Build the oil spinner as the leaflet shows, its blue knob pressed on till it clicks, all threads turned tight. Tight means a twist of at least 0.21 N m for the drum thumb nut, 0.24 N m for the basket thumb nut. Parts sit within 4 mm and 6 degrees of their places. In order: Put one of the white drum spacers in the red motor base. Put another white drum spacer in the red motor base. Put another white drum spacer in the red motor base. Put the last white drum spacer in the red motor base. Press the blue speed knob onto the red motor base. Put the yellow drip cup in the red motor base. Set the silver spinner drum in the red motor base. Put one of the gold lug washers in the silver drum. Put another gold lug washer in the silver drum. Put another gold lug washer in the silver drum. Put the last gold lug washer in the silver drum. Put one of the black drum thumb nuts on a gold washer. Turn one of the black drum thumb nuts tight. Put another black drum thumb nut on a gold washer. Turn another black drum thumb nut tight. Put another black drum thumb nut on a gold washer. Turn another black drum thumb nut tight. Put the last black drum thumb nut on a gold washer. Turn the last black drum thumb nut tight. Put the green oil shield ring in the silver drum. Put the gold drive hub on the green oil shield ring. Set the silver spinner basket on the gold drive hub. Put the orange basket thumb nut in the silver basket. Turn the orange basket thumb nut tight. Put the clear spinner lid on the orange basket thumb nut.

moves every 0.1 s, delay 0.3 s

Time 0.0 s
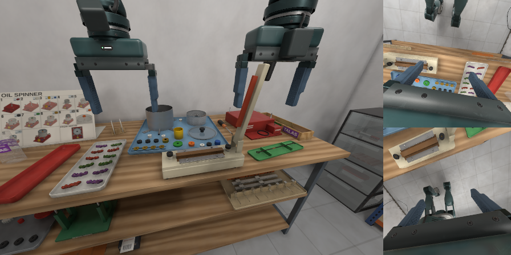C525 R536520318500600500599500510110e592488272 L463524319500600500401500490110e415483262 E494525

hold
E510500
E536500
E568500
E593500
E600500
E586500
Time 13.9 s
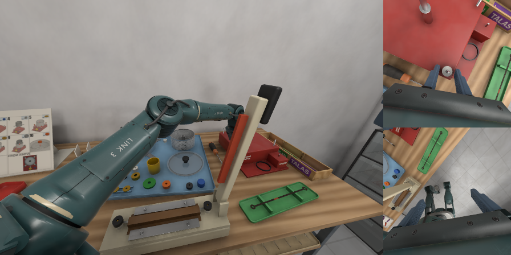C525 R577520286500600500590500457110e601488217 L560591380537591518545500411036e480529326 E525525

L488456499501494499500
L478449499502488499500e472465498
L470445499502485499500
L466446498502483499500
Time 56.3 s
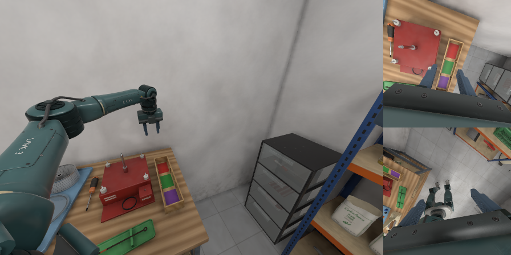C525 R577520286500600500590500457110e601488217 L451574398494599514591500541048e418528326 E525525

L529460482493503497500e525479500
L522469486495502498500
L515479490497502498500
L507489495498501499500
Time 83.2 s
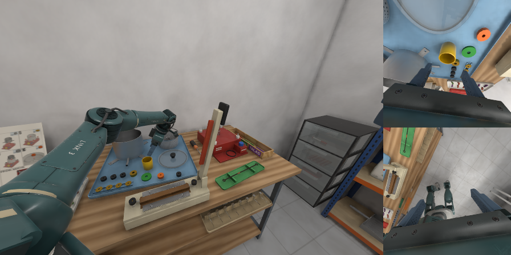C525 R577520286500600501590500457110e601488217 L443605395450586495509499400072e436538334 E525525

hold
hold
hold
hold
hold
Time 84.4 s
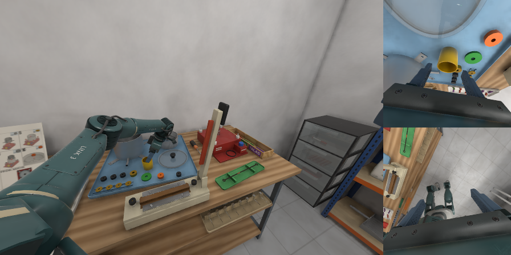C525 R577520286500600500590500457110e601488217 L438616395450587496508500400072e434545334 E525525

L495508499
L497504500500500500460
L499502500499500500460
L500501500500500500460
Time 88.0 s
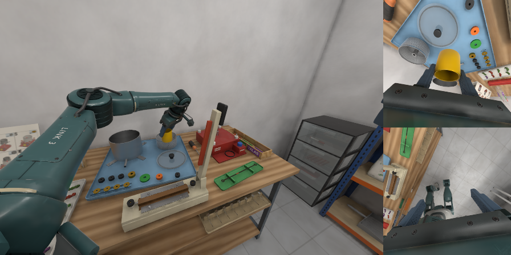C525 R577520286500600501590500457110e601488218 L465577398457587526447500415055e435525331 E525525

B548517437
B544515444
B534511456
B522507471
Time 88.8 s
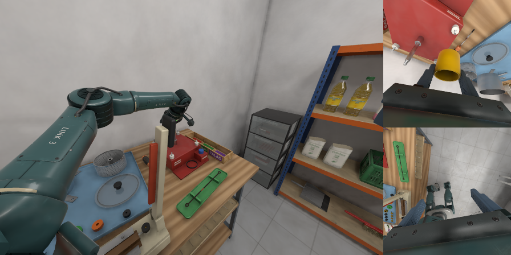C526 R577520286500600500590500457110e600488217 L465578397457586526447499415055e435525330 E525525

hold
hold
hold
L511506501500507500500
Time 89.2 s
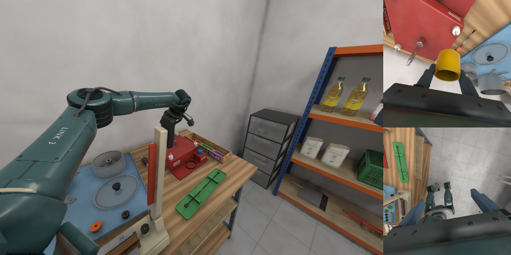C525 R577520286500600501590500457110e601488218 L465578397457587526447500415055e435525331 E525525

L524513502500515500500
L534518503500522500500
L540521503500526499500
L542522503500528499500
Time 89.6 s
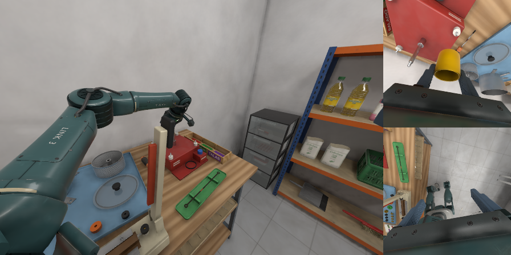C525 R577520286500600500590500457110e601488217 L469580398459587529441500419055e436525331 E525525

L541523503500529500500
L537523502501527500500
L531524501500523499500
L519523501500515499500
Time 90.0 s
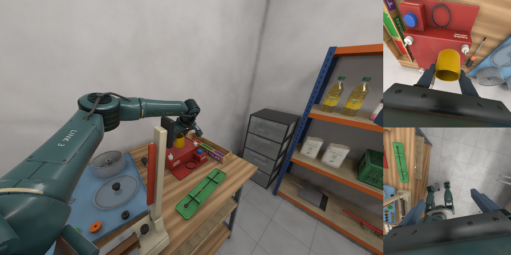C525 R577520286500600500590500457110e600488217 L484588399472587541417500444055e439528332 E525525

L508520501500507500500
L502512500
hold
L500500500
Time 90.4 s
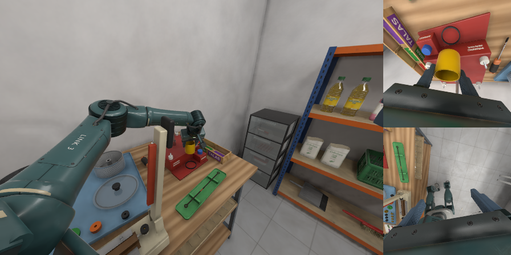C525 R577520286500600500590500457110e600488217 L497598399487587548403500474055e442533334 E525525

hold
L500502500
L500508499
L500515499
L500517500
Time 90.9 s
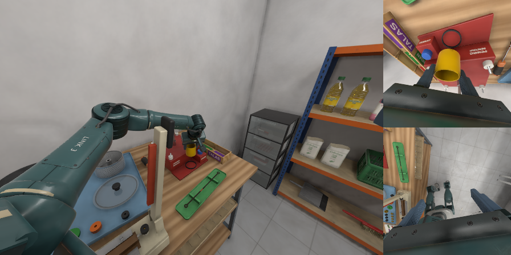C525 R577520286500600500590500457110e600488217 L498601399488587548403500476055e443535334 E525525

L500517500
L500517500
L500516500
L500516500
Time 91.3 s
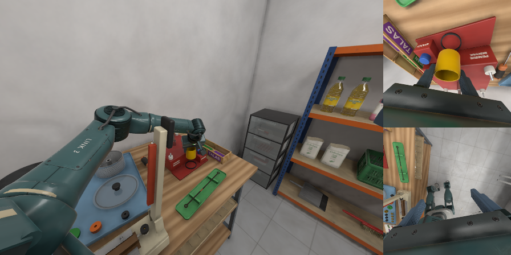C525 R577520286500600500590500457110e600488217 L498607399488587548403500476055e443538334 E525525

L500516500
L500515500
L500512500
L500509500
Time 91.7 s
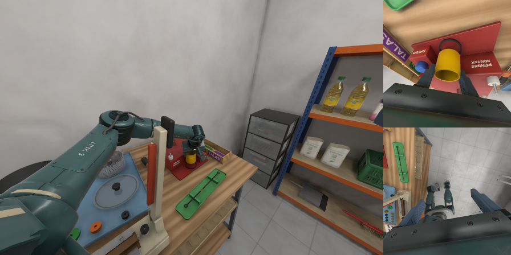C525 R577520286500600500590500457110e600488217 L498615399488587548403500476055e445542335 E525525

L500507500
L500504500
hold
hold
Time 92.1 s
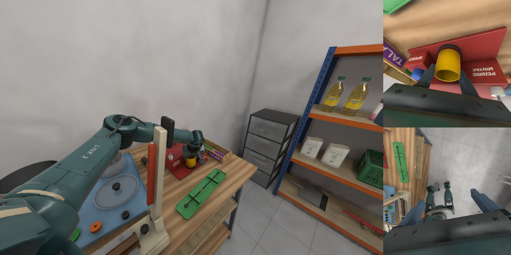C525 R577520286500600500590500457110e600488217 L498620399488587548403500476055e445544335 E525525

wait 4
L499499500
hold
hold
hold
L501501500
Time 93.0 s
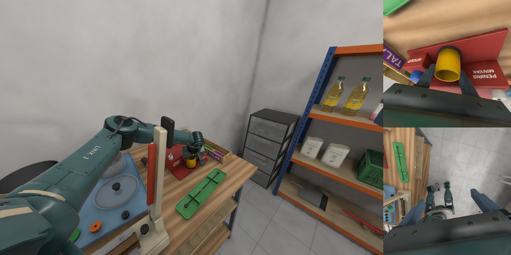C525 R577520286500600500590500457110e600488217 L497620399488587548403500476055e445544335 E525525

L501503500500500500511
hold
hold
hold
L500497499
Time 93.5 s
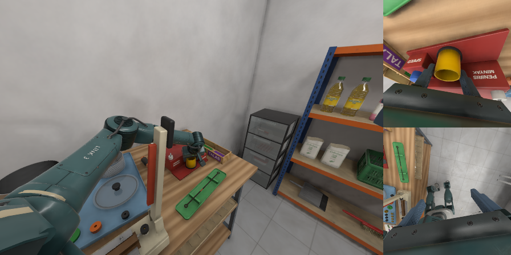C525 R577520286500600500590500457110e600488217 L498621399488587548403500476066e446545335 E525525

L500484499
L498468500500499499464e492481498
L491455498498495498500e488475497
L481450496494490498500e484474495
L466455493492486497500
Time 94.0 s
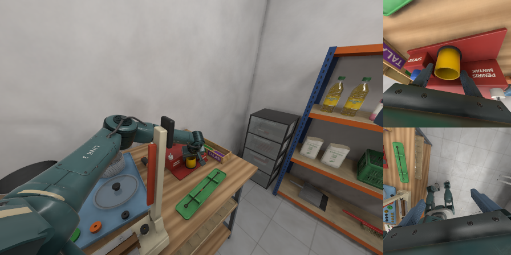C525 R577520286500600500590500457110e600488217 L497616399488587548403500476064e444540335 E525525

L453465490491483495500
L444478489490482494500
L440487488490482494500
L438493488491483494500
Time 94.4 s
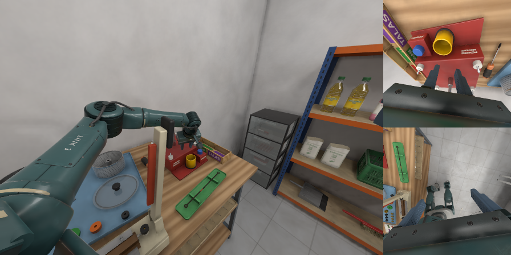C525 R577520286500600500590500457110e600488217 L486596397485591539408502460030e432531332 E525525

L439496488492484494500
L442498488492486495500
L446498490493487495500
L459498493494489496500
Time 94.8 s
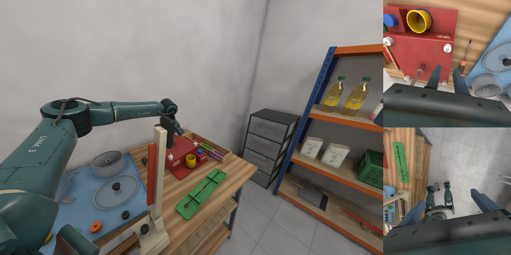C525 R577520286500600500590500457110e600488217 L463591392485596523421503439030e417531327 E525525

L472499494496493498500
L486500497498497499500
hold
hold
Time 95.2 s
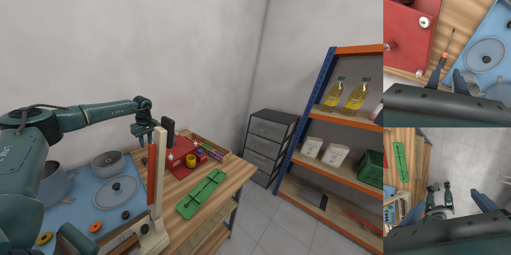C525 R577520286500600500590500457110e601488217 L439590388490599509435501424030e403535319 E525525

hold
hold
B499500501
B491504510
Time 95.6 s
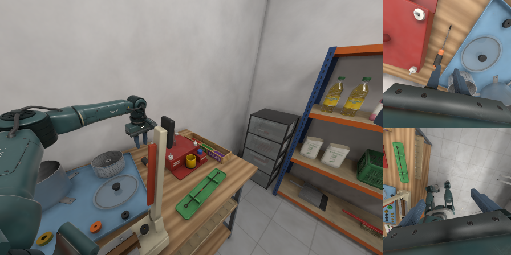C525 R577520286500600500590500457110e600488217 L436590387491599508436500423030e402535319 E525525

B478512526
B466518540
B460521547
B462519544
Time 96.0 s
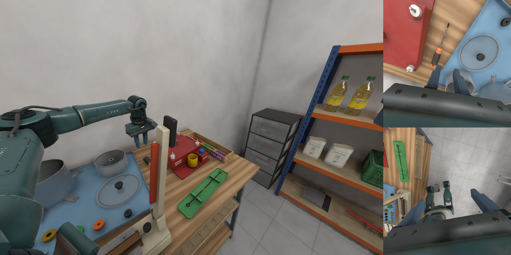C526 R577520286499600500590501457110e600487217 L436590387490599508436500423030e403535320 E525525

B473514531
B487507515
B493505510
B487510519
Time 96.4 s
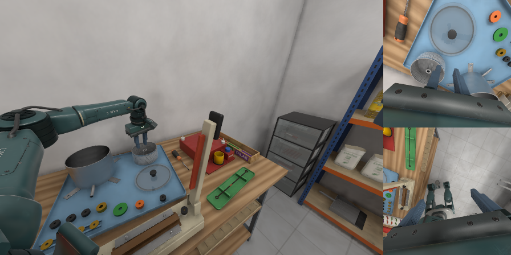C525 R577520286500600501590500457110e601488218 L437590388491599508436501423030e403535319 E525525

L498500500500499500500 B476518532
B469524541
B467525543
B472521536
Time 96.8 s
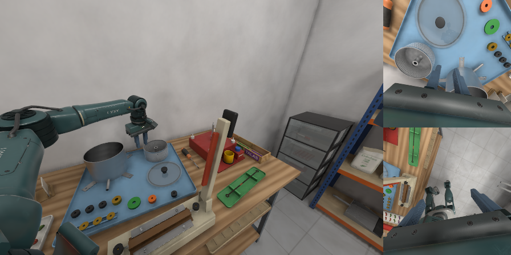C526 R577520286500600500590501457110e600488217 L436590387490599508437500423030e401535318 E525525

B481514524
hold
hold
hold
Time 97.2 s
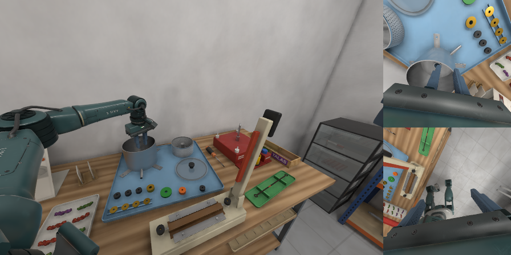C525 R577520286500600501590500457110e601488218 L437590388491599508437501422030e403535319 E525525

hold
L498500499
hold
hold
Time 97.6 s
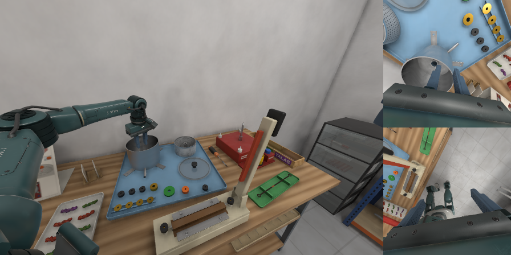C525 R577520286500600500590500457110e600488217 L436590387490599508437500422030e402535319 E525525

hold
hold
L485499503498496498500
L470497506497492496500
